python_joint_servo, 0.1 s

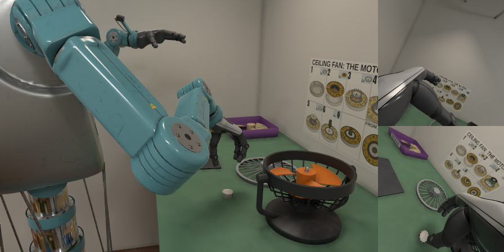R joints 26 46 -41 122 17 -83 59, 441 -240 109, 0 0 -100, 99 -15 0, 57, tips 15 11 125, 24 83 125, 7 83 126. L joints 30 30 -8 130 62 -57 66, 460 97 431, 10 -96 -26, -98 -5 -19, 96, tips 15 12 123, 21 -106 124, 4 -106 125. Torso joints 387. Base. Camera -36 -783 431, 52 80 -30, 83 -55 -2
right.servo_j([0.447, 0.797, -0.721, 2.128, 0.304, -1.448, 1.029])
right.gripper.move(0.057)
right.move_thumb(0.015, 0.011, 0.125)
right.move_index(0.024, 0.083, 0.125)
right.move_middle(0.007, 0.083, 0.126)
left.servo_j([0.515, 0.518, -0.132, 2.263, 1.086, -1.001, 1.158])
left.gripper.move(0.096)
left.move_thumb(0.015, 0.012, 0.123)
left.move_index(0.021, -0.106, 0.124)
left.move_middle(0.004, -0.106, 0.125)
torso.move(0.387)
base.move(0.000, 0.000, 0.000)

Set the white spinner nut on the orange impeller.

right.servo_j([0.394, 0.775, -0.746, 2.050, 0.234, -1.349, 1.040])
right.gripper.move(0.058)
right.move_thumb(0.015, 0.010, 0.125)
